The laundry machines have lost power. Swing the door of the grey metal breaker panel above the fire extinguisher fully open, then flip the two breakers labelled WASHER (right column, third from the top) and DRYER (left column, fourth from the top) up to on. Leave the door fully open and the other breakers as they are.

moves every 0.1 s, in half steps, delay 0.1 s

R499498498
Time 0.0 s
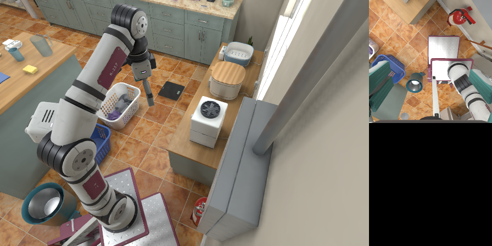C556 R468626365500600500537500407120e431608299

R497492497
R491478495e489484500
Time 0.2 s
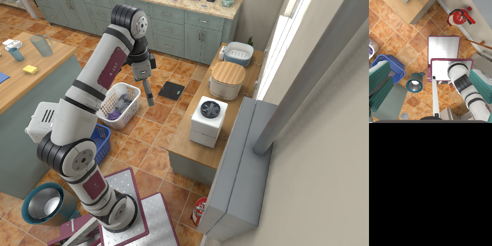C556 R468626365500600500537500407120e431608299

R491462495e480468505
R491450495e480462509
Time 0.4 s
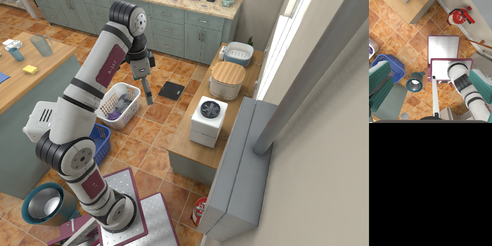C556 R466623365500600499537500407120e430607299

R502454499e487466515
R507462501e488468517
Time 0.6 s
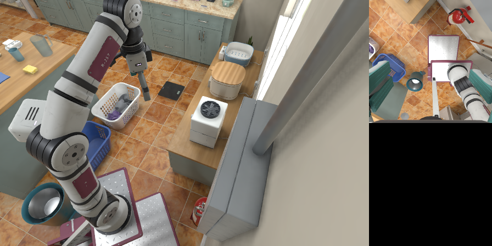C556 R466618364500600500537500407120e428603300

R510476502e484474514
R510492502e491488509
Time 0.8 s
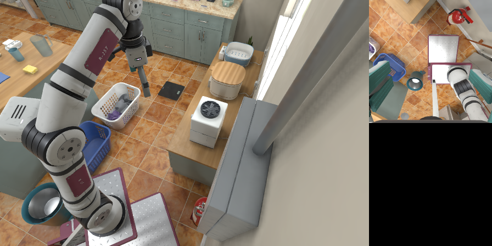C556 R466614365500600499537500407120e427599302

Re499500503
hold
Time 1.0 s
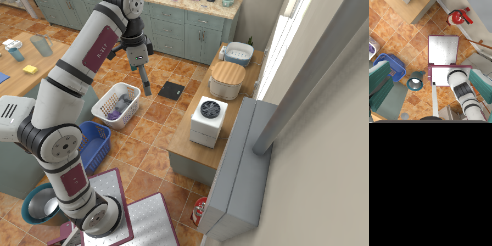C556 R467614365500600500537500407120e425598303

R498494496
hold
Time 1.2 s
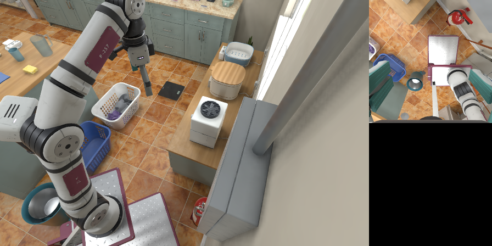C556 R468614365500600500537500407120e426598303

R502500495501502497500
R503508488500506496500
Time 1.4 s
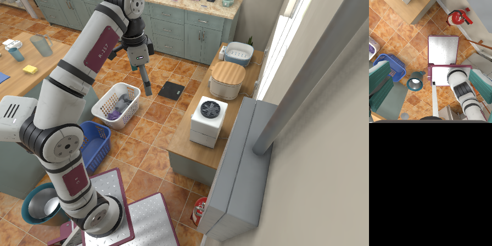C556 R468614365500600500537500407120e426598303

R507518477499510492494
R512532464498518486500
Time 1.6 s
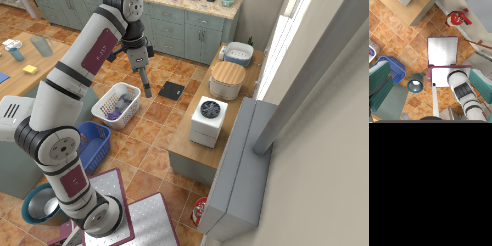C556 R468616363502600499534499406120e424598301

R516540453495524480493
R518544448495526478500
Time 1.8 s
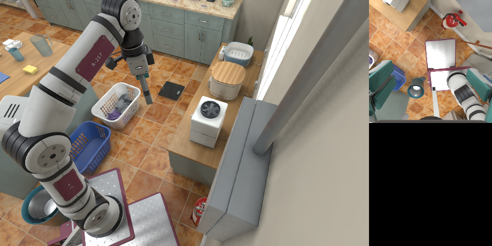C556 R470620359508600498527496404112e421596297

R520548447496528476495
R520550447496528476500
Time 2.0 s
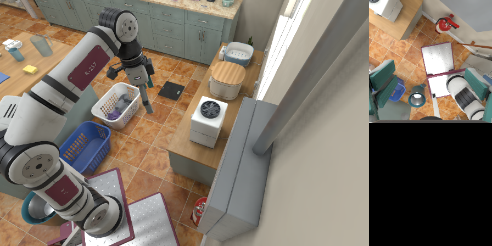C556 R472626354516599494516492402107e417595291

R518550448494528476496
R518550448494528476500
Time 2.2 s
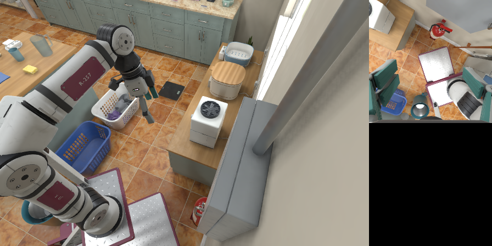C556 R474632348524597490504489401102e413595285

R520548447496526476495
R520550447495526478500
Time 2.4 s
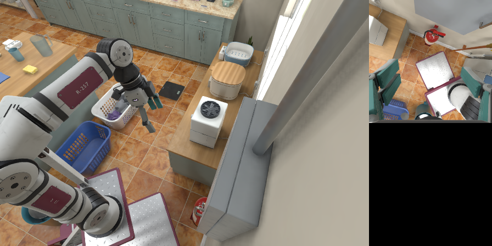C556 R476637342531594485493487401098e410595281

R519550450495528478496
R520550452494528476500
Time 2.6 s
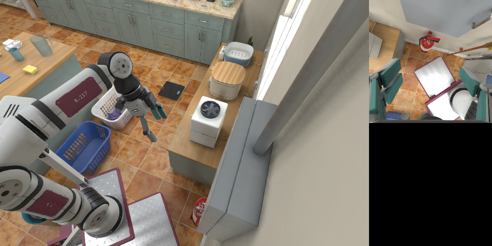C556 R478643337537591480481486403093e407595277

R521550449494526476495
R521552449494526476500
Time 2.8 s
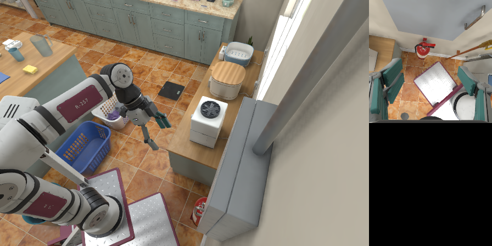C556 R481649331543586473470486406088e405596276

R519552450493528479496
R519552450493528479500
